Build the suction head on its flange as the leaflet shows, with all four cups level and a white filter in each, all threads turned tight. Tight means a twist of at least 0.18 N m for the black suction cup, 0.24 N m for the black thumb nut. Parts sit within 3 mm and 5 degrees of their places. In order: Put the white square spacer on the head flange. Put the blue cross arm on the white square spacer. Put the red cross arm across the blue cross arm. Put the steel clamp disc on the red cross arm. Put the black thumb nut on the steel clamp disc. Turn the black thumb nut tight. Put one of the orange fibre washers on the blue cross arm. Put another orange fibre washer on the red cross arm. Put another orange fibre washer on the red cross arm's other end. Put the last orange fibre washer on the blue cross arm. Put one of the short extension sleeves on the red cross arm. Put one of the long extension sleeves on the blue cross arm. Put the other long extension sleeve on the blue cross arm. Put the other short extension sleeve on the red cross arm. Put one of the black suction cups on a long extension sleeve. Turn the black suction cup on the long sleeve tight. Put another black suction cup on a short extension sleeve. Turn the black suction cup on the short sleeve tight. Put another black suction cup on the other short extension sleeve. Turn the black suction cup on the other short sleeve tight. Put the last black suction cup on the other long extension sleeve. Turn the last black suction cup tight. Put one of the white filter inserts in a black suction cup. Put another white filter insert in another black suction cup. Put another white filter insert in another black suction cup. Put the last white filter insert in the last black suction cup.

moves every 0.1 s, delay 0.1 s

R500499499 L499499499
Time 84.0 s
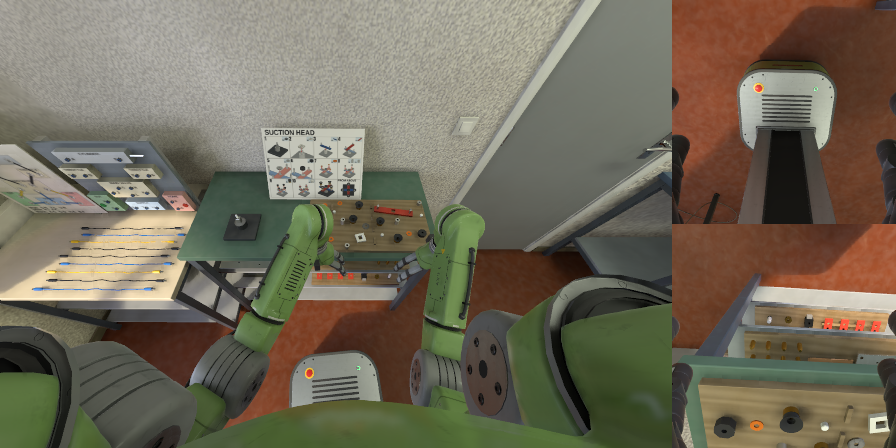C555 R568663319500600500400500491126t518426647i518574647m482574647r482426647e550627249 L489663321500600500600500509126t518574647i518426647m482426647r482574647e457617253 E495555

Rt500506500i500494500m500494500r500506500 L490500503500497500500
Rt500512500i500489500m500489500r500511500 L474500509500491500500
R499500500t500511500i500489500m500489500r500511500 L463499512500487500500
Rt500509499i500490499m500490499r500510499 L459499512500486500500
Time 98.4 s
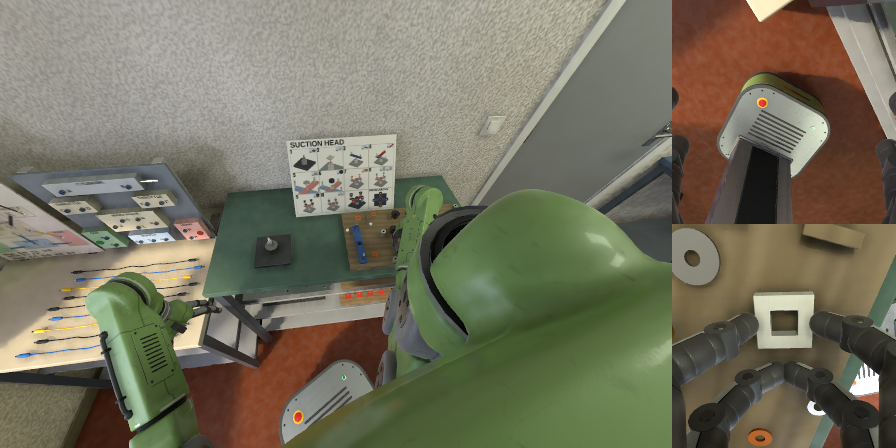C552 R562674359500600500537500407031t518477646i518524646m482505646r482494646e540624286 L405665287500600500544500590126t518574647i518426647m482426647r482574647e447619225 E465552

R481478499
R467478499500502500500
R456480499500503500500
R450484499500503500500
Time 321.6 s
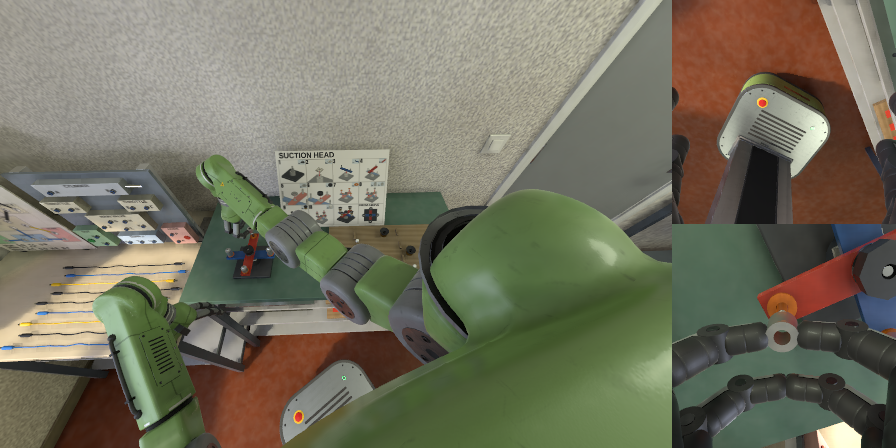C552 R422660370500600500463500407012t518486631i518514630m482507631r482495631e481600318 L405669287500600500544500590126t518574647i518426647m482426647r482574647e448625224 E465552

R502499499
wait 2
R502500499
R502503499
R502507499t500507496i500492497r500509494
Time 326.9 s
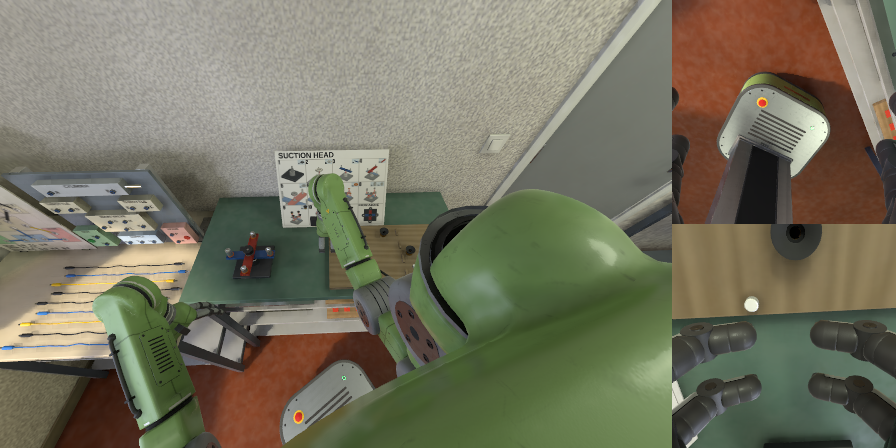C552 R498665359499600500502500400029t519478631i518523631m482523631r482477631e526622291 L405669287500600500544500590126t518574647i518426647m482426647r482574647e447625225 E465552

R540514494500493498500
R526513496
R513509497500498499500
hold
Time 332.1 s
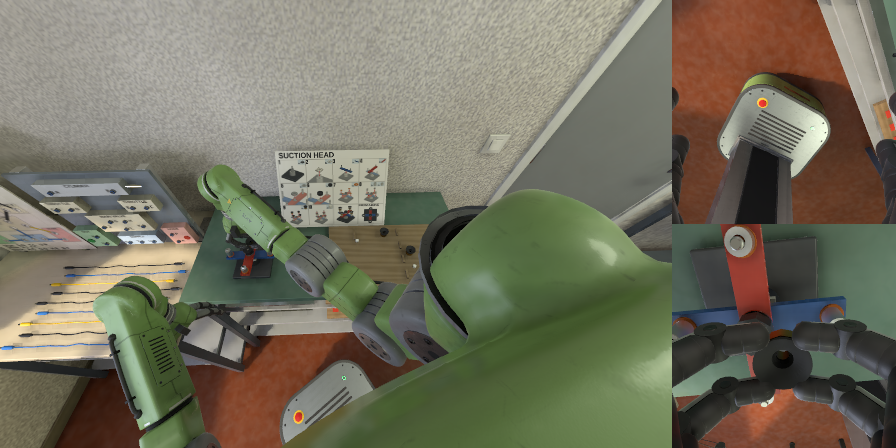C552 R431654352501600499600499503012t519485629i518513629m482513630r482486630e492603304 L405669287500600500544500590126t518574647i518426647m482426647r482574647e447625225 E465552

R451500497501474502500
R464505498500481502500
R478508499500488502500
R491506500
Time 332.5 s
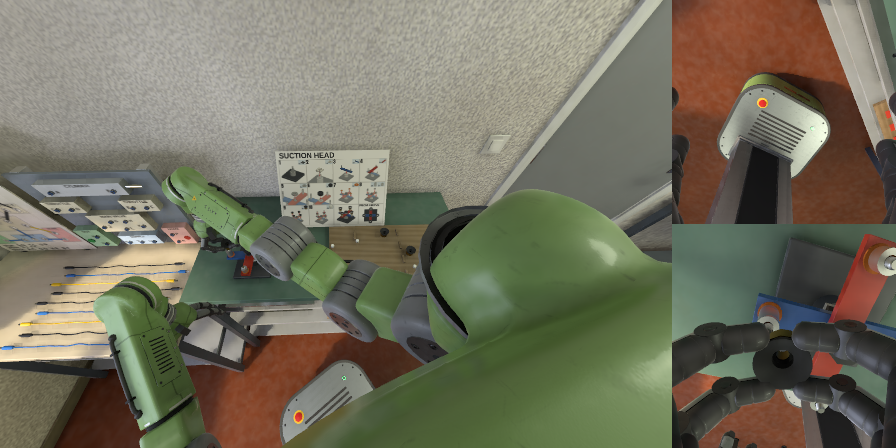C552 R413656350502600499594498534012t519485629i518513629m482513630r482486630e478593308 L406669287500600500544500590126t518574647i518426647m482426647r482574647e448625224 E465552

R498502500501498502500
hold
hold
hold
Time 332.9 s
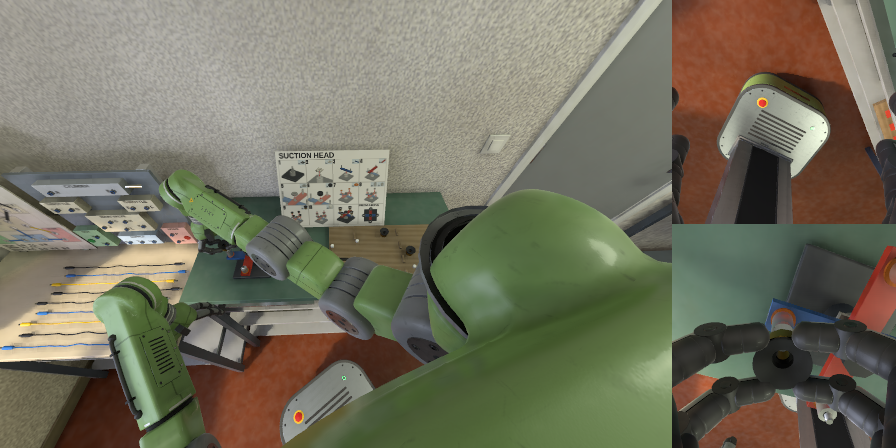C552 R411657350501600500593499538012t519485629i518513629m482513630r482486630e476593308 L405669287500600500544500590126t518574647i518426647m482426647r482574647e447625224 E465552

hold
R502500501
hold
Rt500502499
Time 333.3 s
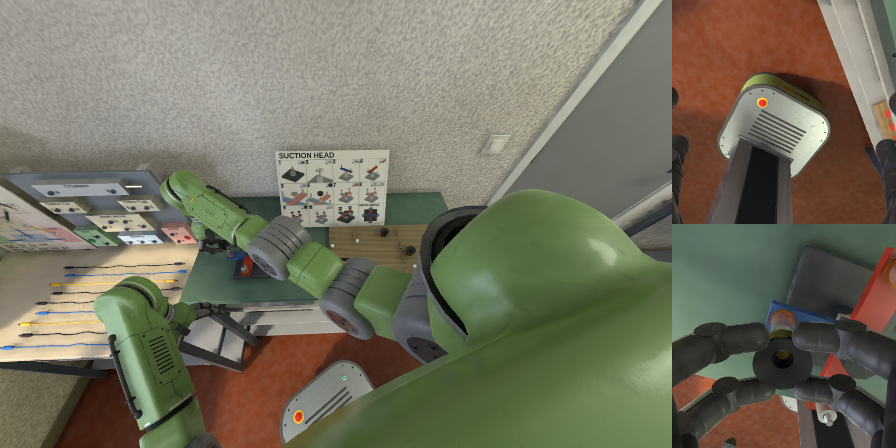C552 R411657351500600500593500537012t519485629i518513629m482513630r482486630e476593309 L405669287500600500544500590126t518574647i518426647m482426647r482574647e448625224 E465552

R502499500t500502500
Rm500495497
hold
R501500499
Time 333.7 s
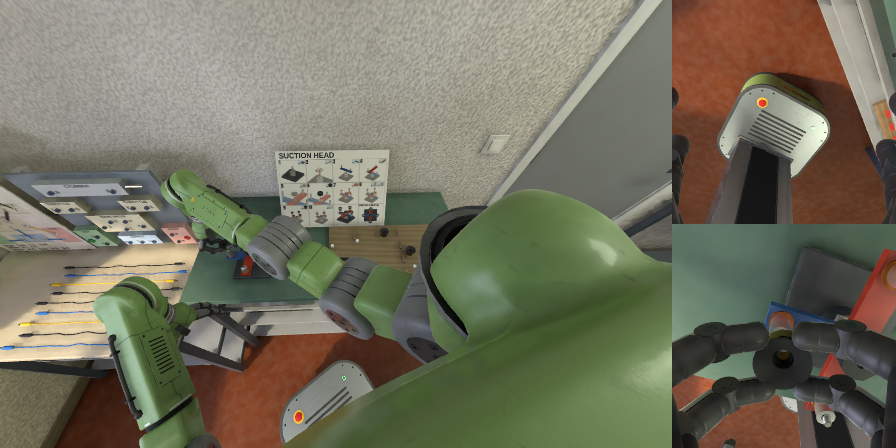C552 R411657351500600500593500537012t519485630i518513629m482512630r482486630e476593309 L405669287500600500544500590126t518574647i518426647m482426647r482574647e448625224 E465552

R501501498m500496498
R501503498
R501506498
R502507499
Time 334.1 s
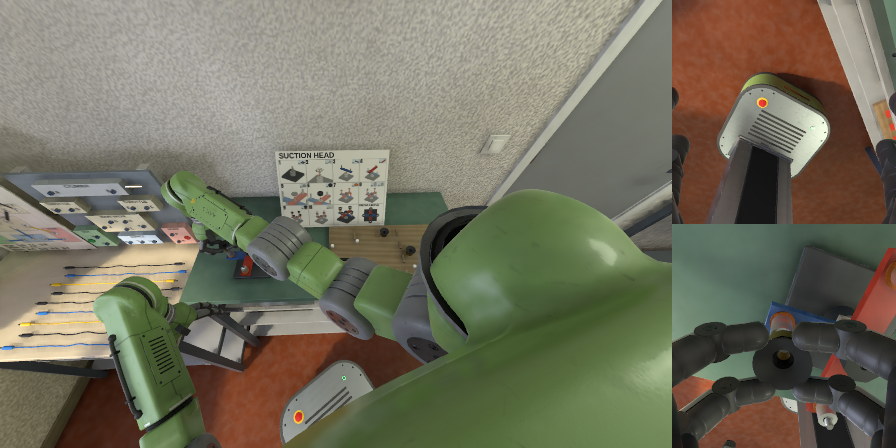C552 R411658351500600500593500537012t519485630i518513629m482512629r482486630e476593309 L405669287500600500544500590126t518574647i518426647m482426647r482574647e448625224 E465552

R502505499
hold
R501500500i500497499m500497499r500505498
Rt500500499i500498500m500498500r500503499
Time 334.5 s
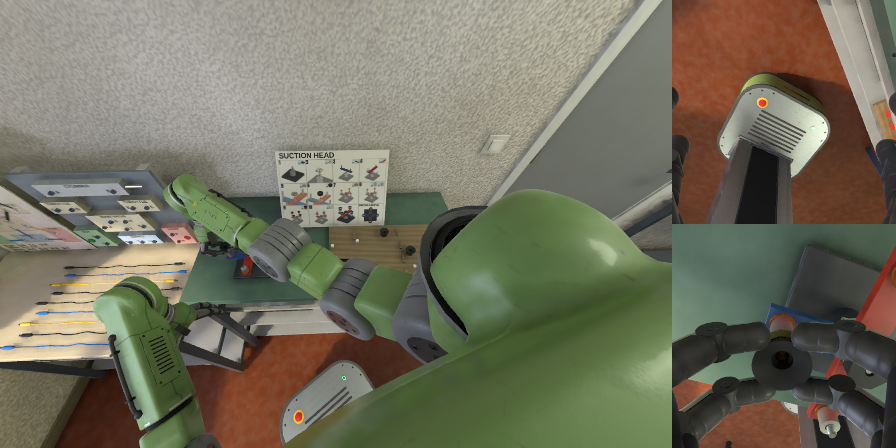C552 R411660351500600500593500537011t519485630i518512629m482512629r482487630e476595309 L405669287500600500544500590126t518574647i518426647m482426647r482574647e447625225 E465552

hold
Rt500501499i500498499m500497499r500504498
R501500500500506500500t500503499i500495497m500494497r500507497
R501501500500517500500t500504499i500494497
R501501500500531500500m500494497r500507497
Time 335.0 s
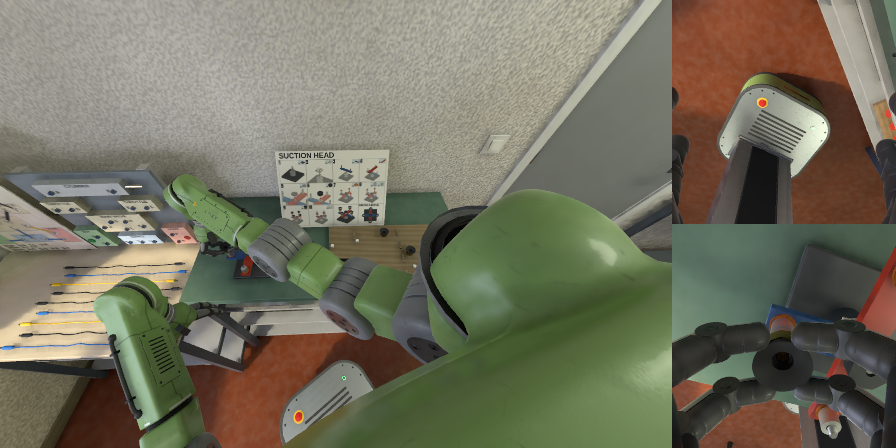C552 R411661351500600500594500535010t519486629i518512629m482512630r482487629e476595309 L405669287500600500544500590126t518574647i518426647m482426647r482574647e447625225 E465552

R501500500500545501500t500502499i500495498m500494497
R501499499500555501500
R501499499500558500500
R501499500500558500500
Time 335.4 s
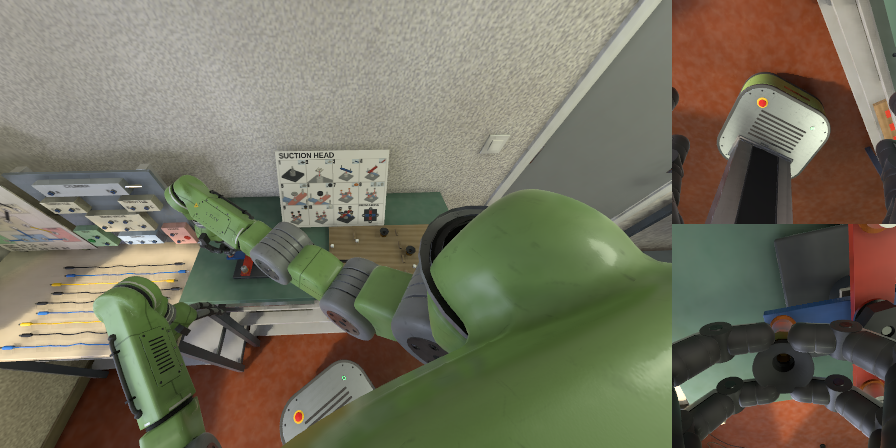C552 R411661350500600500597500477006t519488629i518510628m482510629r482490628e476598309 L405669287500600500544500590126t518574647i518426647m482426647r482574647e447625225 E465552

R501499500500558500500t500504499i500492498m500492497r500508498
R501499499500558500500
R501499499500558500500t500504498i500492497r500508497
R501500500500558500500t500505498i500492497m500492496r500509497
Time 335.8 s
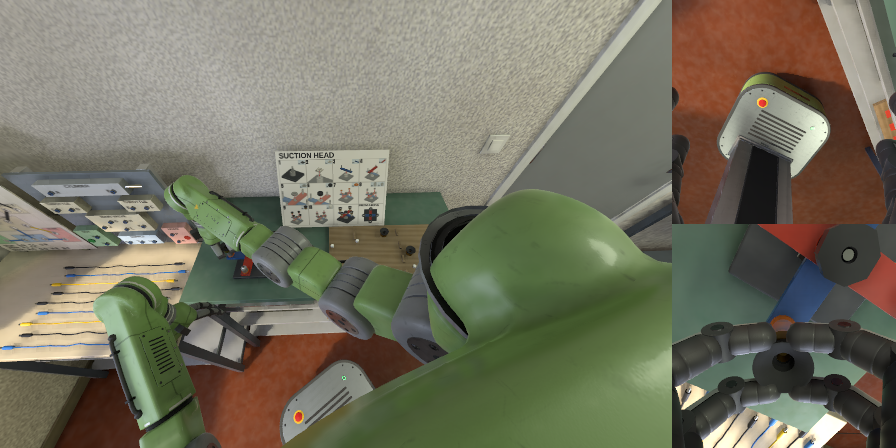C552 R411661350500600500548500413005t519489629i518509629m482509629r482490629e476601308 L405669287500600500544500590126t518574647i518426647m482426647r482574647e447625225 E465552

R501500500500558500500m500492496
R502499500500558500500
R502500499500558500500i500491496m500491496r500509496
R502500499499558500500t499505498
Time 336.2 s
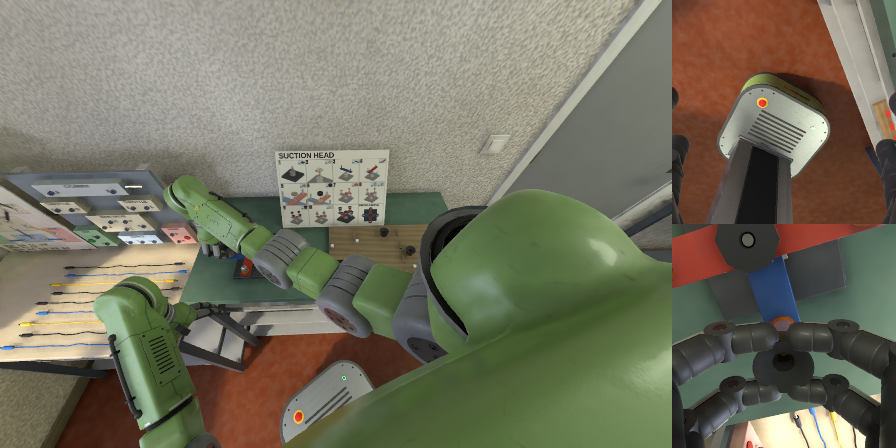C552 R411661350500600500468500405003t519490629i518509629m482509630r482491629e476604308 L405669287500600500544500590126t518574647i518426647m482426647r482574647e447625225 E465552

R502500499500558500500
R502500499500558500500
R502500499500558500500
R502500499500558501500
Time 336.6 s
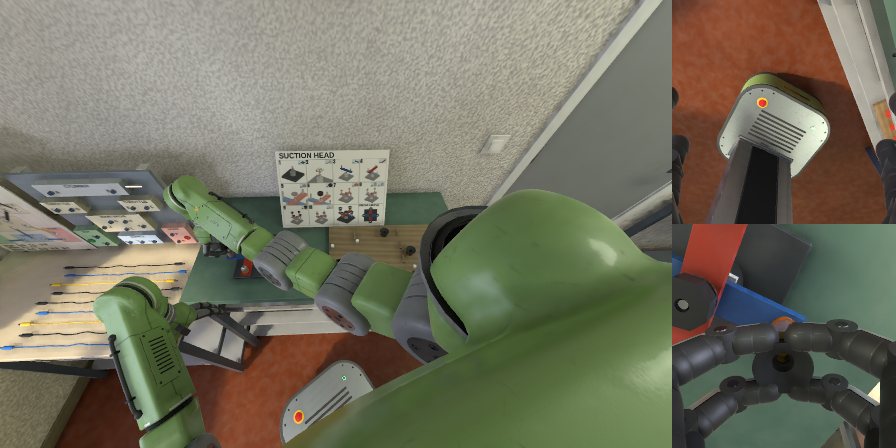C552 R411661350500600500409500459002t518490630i518508629m482508630r482491629e475605308 L405669287500600500544500590126t518574647i518426647m482426647r482574647e448625224 E465552

R502500499500558501500
R502499499500558500500
R502499499500558500500
R501500499500553500500
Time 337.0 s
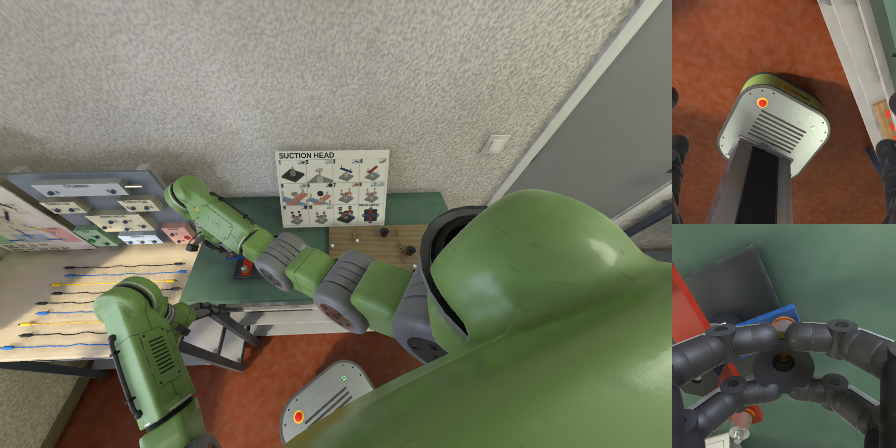C552 R411661350500600500409500540002t518490630i518509629m482508630r482491629e475607309 L406669287500600500544500590126t518574647i518426647m482426647r482574647e448625224 E465552

R501499499500546500500
R502499499500533500500
R501500499500517501500
hold
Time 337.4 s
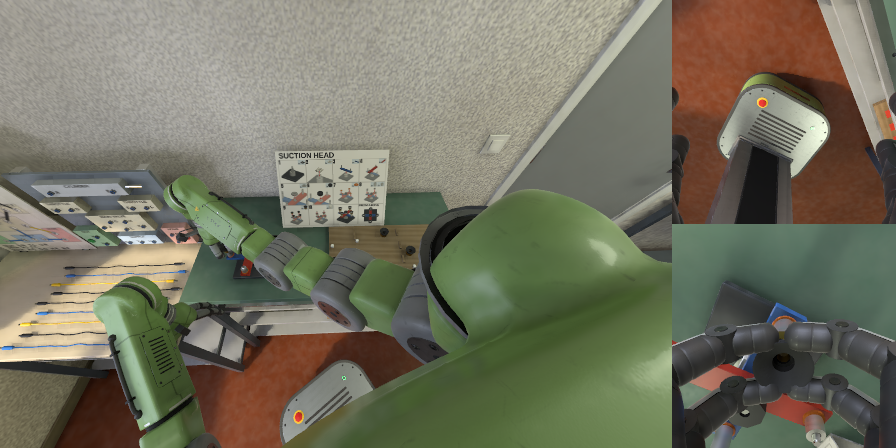C552 R411661350501600500452501588002t518490630i518508629m482508630r482491629e475607309 L405669287500600500544500590126t518574647i518426647m482426647r482574647e447625224 E465552

hold
hold
R502500499500498500500t500504498i500493497m500493496r500508497
R502499499500497500500t500498499i500501499m500501498r500500499
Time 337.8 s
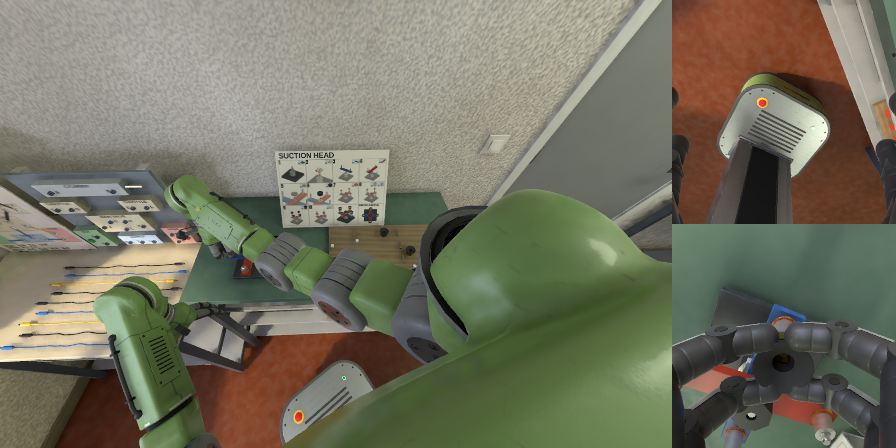C552 R410661350500600500456500590002t518490630i518508629m482508630r482491629e475607309 L405669287500600500544500590126t518574647i518426647m482426647r482574647e447625224 E465552

R501500499500497500500t500491502i500509501m500510500r500491501
R501500499500497500500t500490501i500512501m500512500r500488501
R501499499501495500500t500490501i500512502m500512501r500488501
R502498499501490500500t500496500i500506501m500506501r500494501
